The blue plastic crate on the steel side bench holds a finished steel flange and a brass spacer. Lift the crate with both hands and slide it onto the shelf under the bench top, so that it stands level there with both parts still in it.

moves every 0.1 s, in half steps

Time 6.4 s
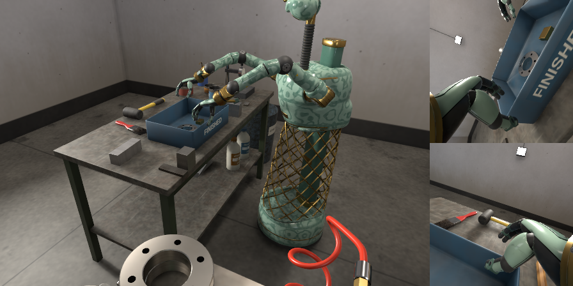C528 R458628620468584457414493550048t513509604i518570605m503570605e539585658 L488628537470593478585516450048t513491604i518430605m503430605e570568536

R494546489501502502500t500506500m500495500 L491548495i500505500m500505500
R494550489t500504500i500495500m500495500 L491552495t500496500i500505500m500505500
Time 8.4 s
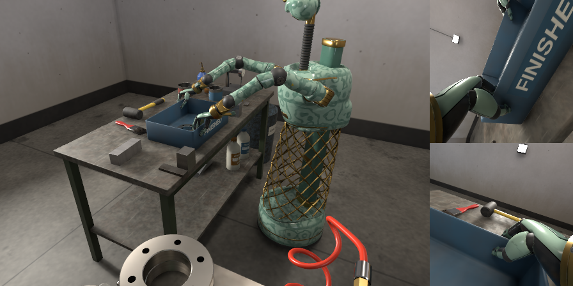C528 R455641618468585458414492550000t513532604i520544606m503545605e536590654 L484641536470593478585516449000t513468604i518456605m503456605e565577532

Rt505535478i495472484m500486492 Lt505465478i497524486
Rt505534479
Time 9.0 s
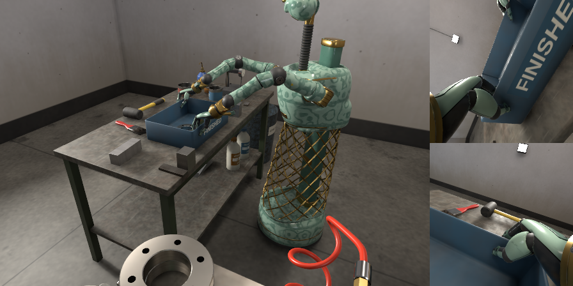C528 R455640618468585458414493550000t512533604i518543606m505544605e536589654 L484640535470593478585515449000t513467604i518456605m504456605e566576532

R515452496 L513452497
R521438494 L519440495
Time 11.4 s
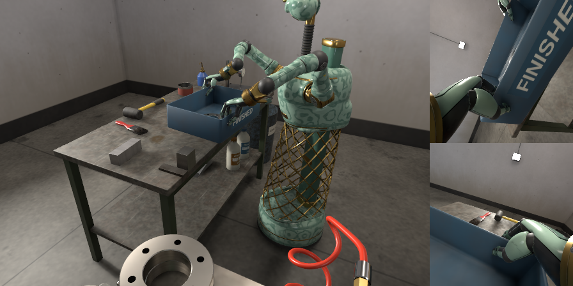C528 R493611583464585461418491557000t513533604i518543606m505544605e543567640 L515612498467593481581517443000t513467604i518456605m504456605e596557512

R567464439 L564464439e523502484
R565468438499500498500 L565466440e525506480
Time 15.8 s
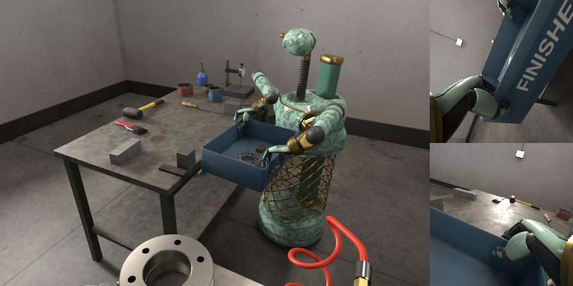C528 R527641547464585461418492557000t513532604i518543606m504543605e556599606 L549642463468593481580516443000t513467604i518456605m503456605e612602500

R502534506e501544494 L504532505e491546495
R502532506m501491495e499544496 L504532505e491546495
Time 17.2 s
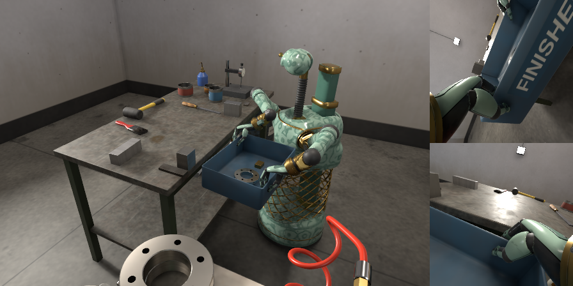C528 R527660547464585461418492557000t513532604i518543606m503544606e557619607 L549661463468593481580516443000t513467604i518456605m503456605e612623500

R502502506 L504500505
R502510506e501518494 L504510505e492520496
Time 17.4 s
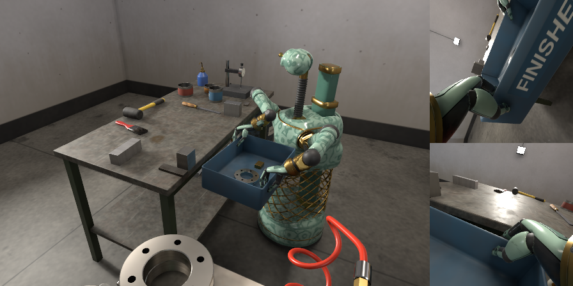C528 R527661547464585461418492557000t513532604i518543606m503544606e557619607 L549661463468593481580516443000t513467604i518456605m503456605e612623500

R504518505e502530496 L505520503e492534496
R502528506e502538496 L504528505e492542496
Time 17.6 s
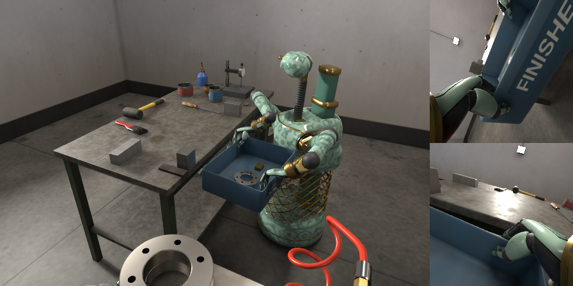C528 R527664547464585461418492557000t513532604i518543606m503544606e557622607 L549665463468593481580516443000t513467604i518456605m503456605e612626500

R502536506e499542496 L504534505e492546496
R502542506e498546494 L504542505e493548495
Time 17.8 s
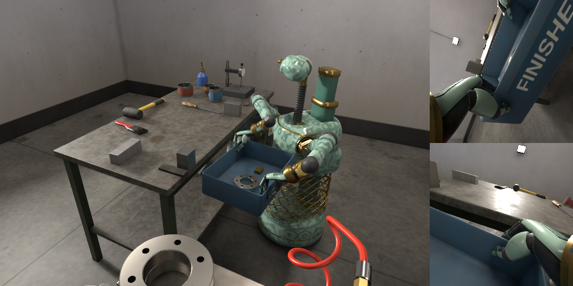C528 R527670547464585461418492557000t513532604i518543606m503544606e557627607 L549670463468593481580516443000t513467604i518456605m503456605e612630500

R504546505e497548492 L504546505e495548494
R504542505e498546494 L504542505e493548495
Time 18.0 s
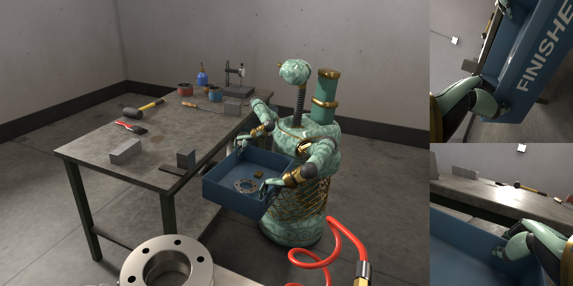C528 R527675547464585461418492557000t513532604i518543606m503544606e556632606 L549676463468593481580516443000t513467604i518456605m503456605e612635500

R502536506e499544496 L504536505e492548496
R502536506e499544496 L504536505e493548495
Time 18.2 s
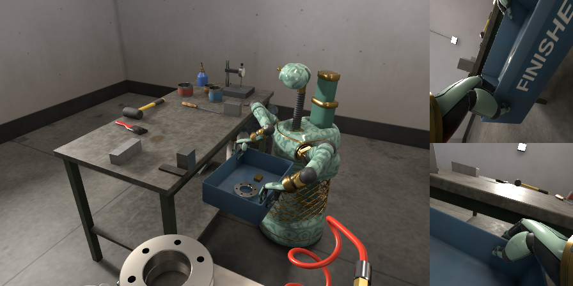C528 R527680548464585461418492557000t513532604i518543606m503544606e556636606 L549680463468593481580516443000t513467604i518456605m503456605e612640500

R501536504e499544496 L504534505e493546495
R501536504e499544496 L502534503e492546496
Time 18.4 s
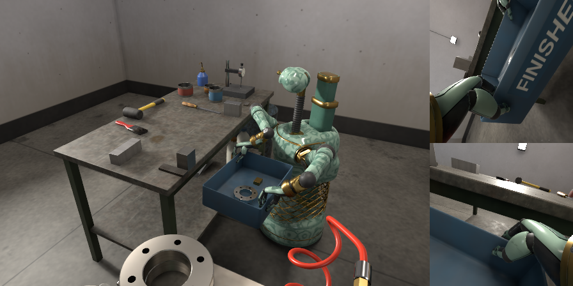C528 R527685547464585461418492557000t513532604i518543606m503544606e556641606 L549685463468593481580516443000t513467604i518456605m503456605e612644500

R504532505e500542497 L502532503e492546496
R504534505e499542496 L504534505t503467480i497525484m502515490e493546495
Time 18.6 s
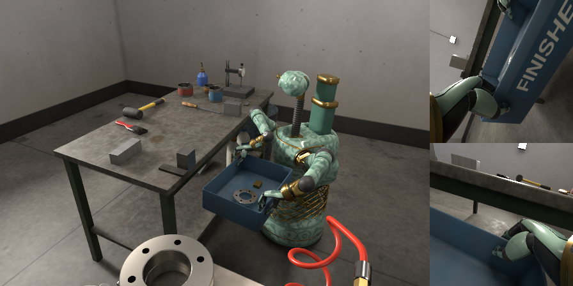C528 R527689547464585461418492557000t513532604i518543606m503544606e556646606 L549689463468593481580516443000t513467604i518456605m503456605e612649500

R502534506e499542496 L505534503e493544495
R501532504e500540497 L502532503e492544496
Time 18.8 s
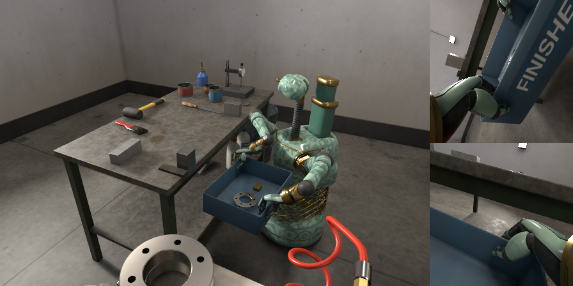C528 R527693547464585461418492557000t513532604i518543606m503544606e556650606 L549694463468593481580516443000t513467604i518456605m503456605e612653500

R501534504e500542497 L502534503e492544496
R502532506e500542497 L504532505e493544498
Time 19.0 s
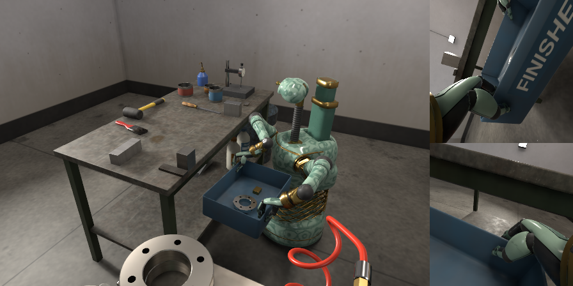C528 R527698547464585461418492557000t513532604i518543606m503544606e556654606 L549698463468593481580516443000t513467604i518457605m504456605e612657500

R502532506e500542497 L504532505e495546497
R502536506e499544496 L502536503e493546495
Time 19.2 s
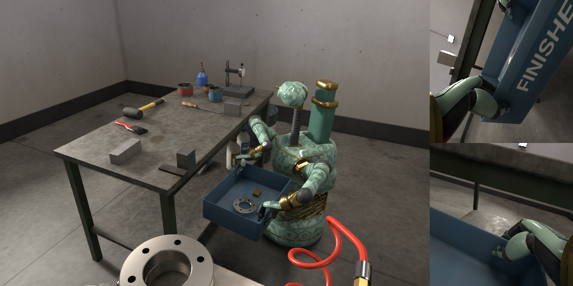C528 R527702548464585461418492557000t513532604i518543606m503544606e557659606 L549702463468593481580516443000t513467604i518457605m504456605e612662500

R501536504e499544496 L504536502e493546495
R501532504e500542497 L504534502e493544498
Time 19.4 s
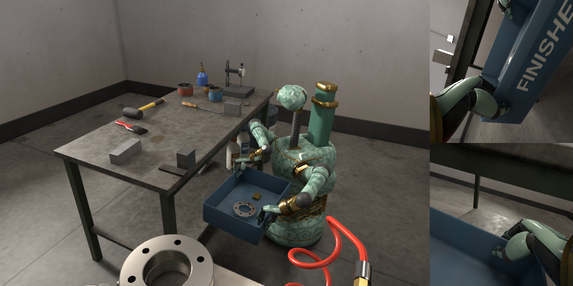C528 R527707547464585461418492557000t513532604i518543606m503544606e556663606 L549707463468593481580516443000t513467604i518457605m504456605e612666500

R502534506e500542497 L502534503e495544497
R502534506e500542497 L502532503e495544497
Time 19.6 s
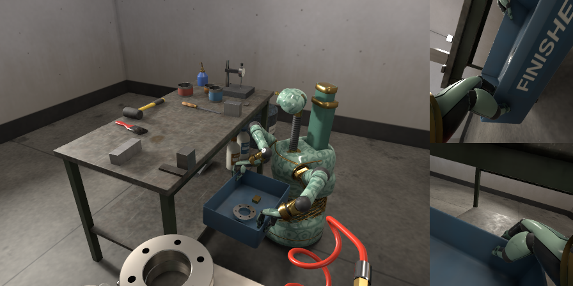C528 R527710548464585461418492557000t513532604i518543606m503544606e556668606 L549710463468593481580516443000t513467604i518457605m504456605e612671500

R501532504e500542497 L504532502e495544497
R501530504e500542497 L504532502e493544498
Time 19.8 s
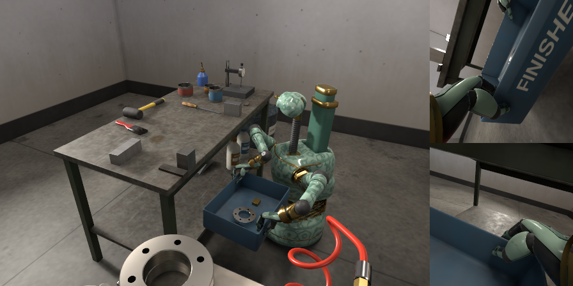C528 R527715547464585461418492557000t513532604i518543606m503544606e556672606 L549716463468593481580516443000t513467604i518457605m504456605e612675500

R502526506e502540499 L502528503e493544498
R502518506e502534499 L502518503e492538499
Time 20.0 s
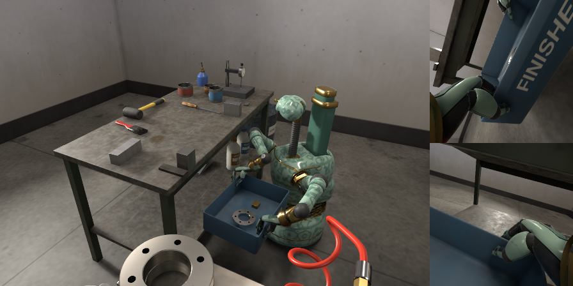C528 R527719548464585461418492557000t513532604i518543606m503544606e557676606 L549719463468593481580516443000t513467604i518457605m504456605e611680500

R501508504e500522497 L502506503e493524498
Le495512497
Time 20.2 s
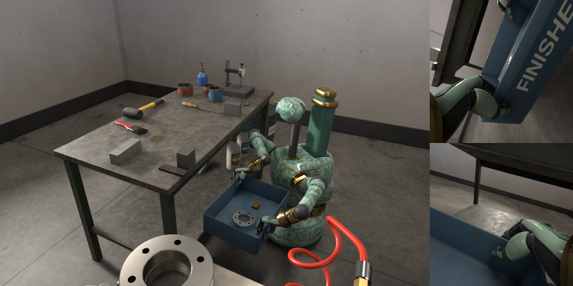C528 R527720548464585461418492557000t513532604i518543606m503544606e557679606 L549720463468593481580516443000t513467604i518457605m504456605e611682500

hold
Rt507536477i497475485m501489493
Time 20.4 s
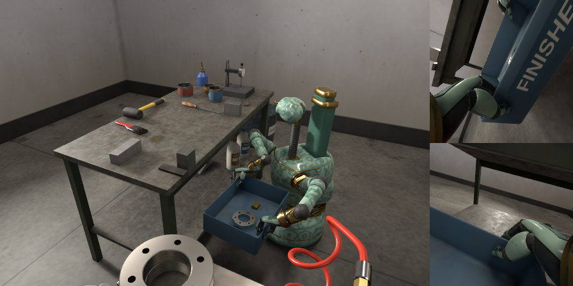C528 R527720548464585461418492557000t513532604i518543606m503544606e557679606 L549720463468593481580516443000t513467604i518457605m504456605e611682500

hold
hold
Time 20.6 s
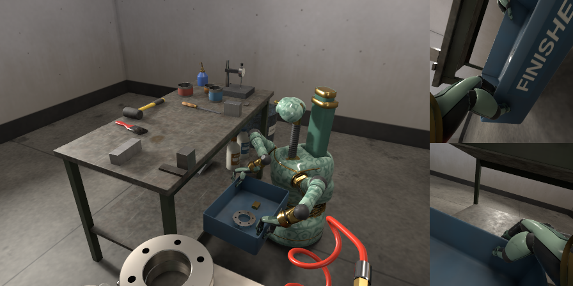C528 R527720548464585461418492557000t512532604i518542606m502543605e557679606 L549720463468593481580516443000t513467604i518457605m504456605e611682500

R497504500m502491495 L499504498
R489514496 L493514495
